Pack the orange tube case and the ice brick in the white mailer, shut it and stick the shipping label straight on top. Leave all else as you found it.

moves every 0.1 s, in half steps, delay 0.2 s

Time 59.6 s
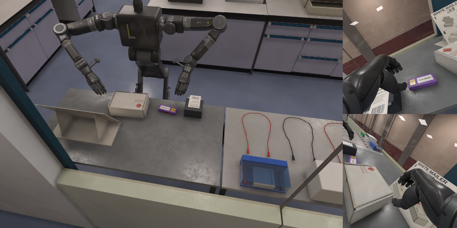C549 R385762539538588471549454426050t515514624i521579625m504580625r488580621l473582609e311709630 L511769542469586459512546588040t515480625i521426625m504425625r488425622l472424609e578689618

R452514503498476514500 L597510550466490487500
R450514501498476514500 L601512552464490487500
R452514501498476514500 L591522540466490487500
R452514499500476514500 L579534528470492489500
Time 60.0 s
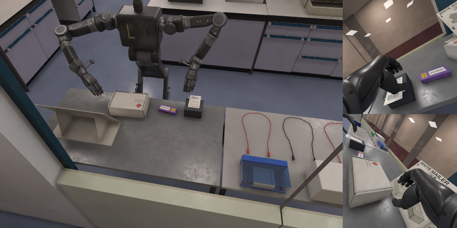C549 R377765540535591476562459434050t515514624i521579625m504580625r488580621l473582609e311714633 L528770550478578441511562577040t515480625i521426625m504425625r488425622l472423609e578684619

R454514499500476514500 L548548507482494492500
R456512501500478512500 L522556490492498496500
R462512501500482510500 L502552480
R468508501500486508500 L498538482
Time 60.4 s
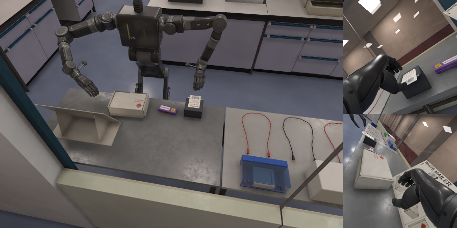C549 R368768540530594481576465445050t515514624i521579625m504580625r488580621l473582609e311716631 L542777554486567427512574566040t515480625i521426625m504425625r488425622l472423609e579695619

R480506500500490506500 L496522490
L498508496
hold
hold
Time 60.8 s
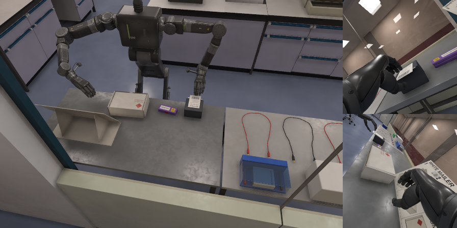C549 R362770540527595484582469452050t515514624i521579625m504580625r488580621l473582609e312716630 L541784551486567427513574566040t515480625i521426625m504425625r488425622l472423609e580701619

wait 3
R498500498 L500500498
R496502496
hold
hold
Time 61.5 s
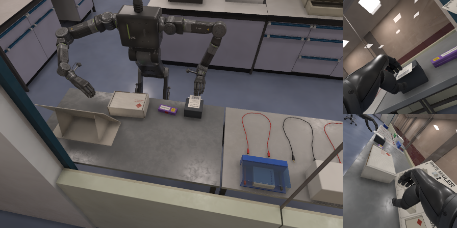C549 R362770540527595484582469452050t515514624i521579625m504580625r488580621l473582609e312716630 L541784551486567427513574566040t515480625i521426625m504425625r488425622l472423609e580701619

L498498500
hold
L498498498t500494500i500503500m500504500r500504500l500504500
L498502490t500493500i500504500m500505500r500505500l500505500
L498504482i500504500m500505500r500505500l500505500
L496504480t500495500i500504500m500505500r500505500l500505500
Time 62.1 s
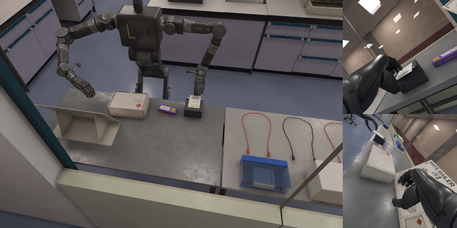C549 R362770540527595484582469452050t515514624i521579625m504580625r488580621l473582609e312716630 L541784550486567427513574566036t515478625i521427625m504427625r488427622l472425609e580702619

L496500482t500495500i500504500m500505500r500505500l500505500
Lt500495500i500504500m500505500r500505500l500505500
L498496496t500495500i500504500m500505500r500505500l500505500
Lt500495500i500504500m500505500r500505500l500505500
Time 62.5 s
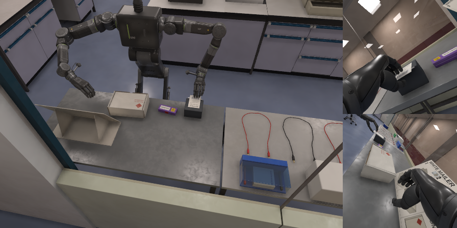C549 R362770540527595484582469452050t515514624i521579625m504580625r488580621l473582609e312716630 L541785547486567427513574566023t515471625i521432625m504434625r488433622l472432609e579703619

L500496498t500495500i500504500m500505500r500505500l500505500
L500496498t500495500i500504500m500505500r500505500l500505500
Lt500495500i500504500m500505500r500505500l500505500
L498496500t500495500i500504500m500505500r500505500l500505500
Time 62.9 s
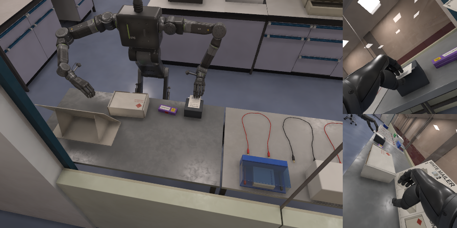C549 R362770540527595484582469452050t515514624i521579625m504580625r488580621l473582609e312716630 L541785546486567427513574566012t515465625i521437625m504440626r488439622l472438609e579703619

L498496500t500494500i500505500m500506500r500505500l500505500
L498496500t500499499i500505500m500501499r500505500l500505500
Li500505500r500504500
Li500505500r500501499
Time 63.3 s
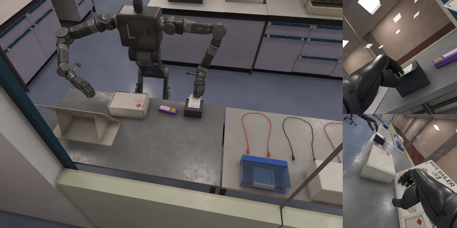C549 R362770540527595484582469452050t515514624i521579625m504580625r488580621l473582609e312716630 L541784546486567427513574566003t515461625i521443625m504443627r488445622l472444609e579702619

L500498500t501493498i500501499m500504499r500502499l500502500
Lt501487497i500502498m500505499
L500498498t501484496i499504498m500505499r500501500
L498494494t501488496i499505498m500505498r500502499
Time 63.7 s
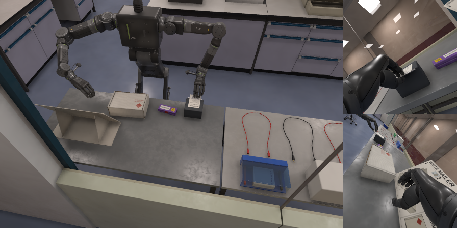C549 R362770540527595484582469452050t515514624i521579625m504580625r488580621l473582609e312716630 L541784546486567427513574566001t515461624i521445626m504444625r488447622l472448609e579702619

L498484486i499506498m500506497r500504498
L498466480
L495450474i500505498m501505498r501503499
L495440474t501491497
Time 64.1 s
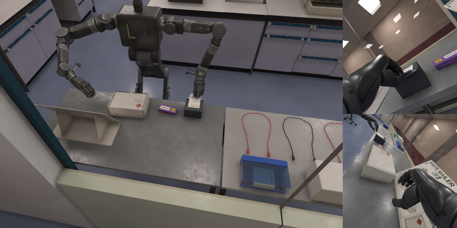C549 R362770540527595484582469452050t515514624i521579625m504580625r488580621l473582609e312716630 L540782545486567427513574566000t515457624i520446625m503446625r487447622l472448609e579700619

L496434478
L498426488
L498422498e488422504
L500432504e486428504
